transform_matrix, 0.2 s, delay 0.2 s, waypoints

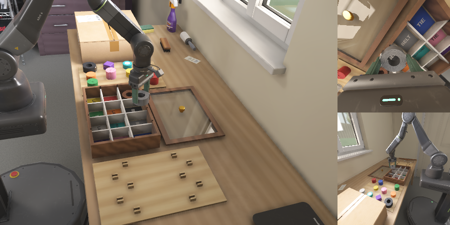R 552 -70 129, 0 0 -100, -74 -67 0, 70. Base. Camera 290 -1059 853, 29 73 -62, 95 -31 8
matrix: 0.668 -0.744 0.000 0.552 -0.744 -0.668 0.002 -0.070 -0.001 -0.002 -1.000 0.129; gripper: 0.070
base: 0.000 0.000 0.000

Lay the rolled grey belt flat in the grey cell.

matrix: 0.669 -0.743 -0.004 0.536 -0.743 -0.669 -0.006 -0.113 0.002 0.007 -1.000 0.124; gripper: 0.064
